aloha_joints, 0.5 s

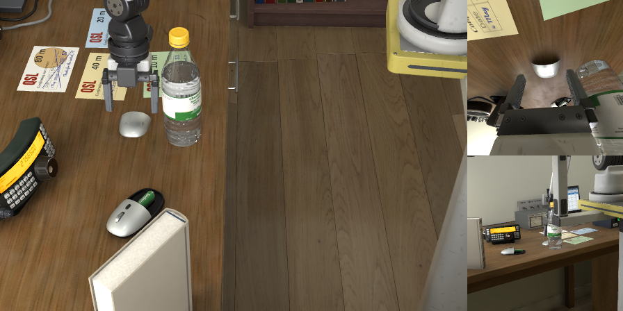R joints 8 67 84 21 34 59, 596 -34 39, -2 20 -98, -100 -8 0, 68. Camera 299 978 907, 8 -72 -69, -99 -13 1
[0.148, 1.162, 1.470, 0.369, 0.587, 1.029, 1.00]

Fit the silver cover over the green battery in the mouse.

[0.148, 1.177, 1.463, 0.377, 0.577, 1.038, 1.00]
